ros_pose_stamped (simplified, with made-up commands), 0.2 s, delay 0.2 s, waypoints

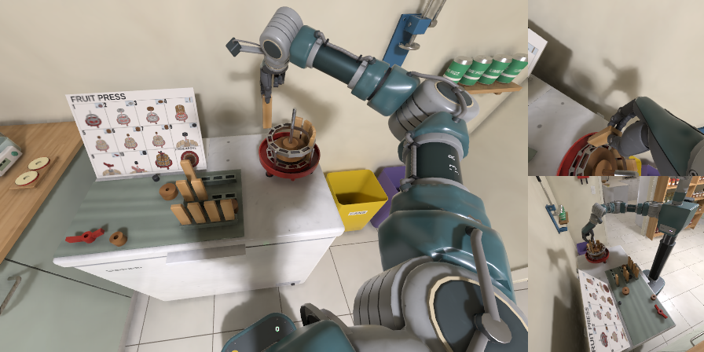R 642 -316 279, 2 1 -100, 92 -38 2, 7, tips 15 36 124, 24 57 126, 6 58 125, -9 40 61, -20 38 55. Base. Camera 122 -40 606, 56 -29 -77, -46 -89 0
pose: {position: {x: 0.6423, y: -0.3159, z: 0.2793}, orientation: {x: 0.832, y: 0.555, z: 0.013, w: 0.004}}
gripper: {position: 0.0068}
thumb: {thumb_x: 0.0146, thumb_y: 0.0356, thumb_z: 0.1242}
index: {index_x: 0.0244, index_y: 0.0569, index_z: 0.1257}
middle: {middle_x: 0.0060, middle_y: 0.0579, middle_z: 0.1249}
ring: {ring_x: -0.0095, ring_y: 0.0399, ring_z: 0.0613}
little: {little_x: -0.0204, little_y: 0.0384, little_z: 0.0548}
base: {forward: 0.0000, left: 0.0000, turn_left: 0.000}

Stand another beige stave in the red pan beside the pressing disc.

pose: {position: {x: 0.6482, y: -0.4032, z: 0.2793}, orientation: {x: 0.835, y: 0.550, z: 0.014, w: 0.006}}
gripper: {position: 0.0000}
thumb: {thumb_x: 0.0171, thumb_y: 0.0529, thumb_z: 0.1178}
index: {index_x: 0.0218, index_y: 0.0484, index_z: 0.1218}
middle: {middle_x: 0.0054, middle_y: 0.0505, middle_z: 0.1215}
ring: {ring_x: -0.0097, ring_y: 0.0401, ring_z: 0.0613}
little: {little_x: -0.0201, little_y: 0.0383, little_z: 0.0550}
base: {forward: -0.0001, left: -0.0006, turn_left: 0.000}
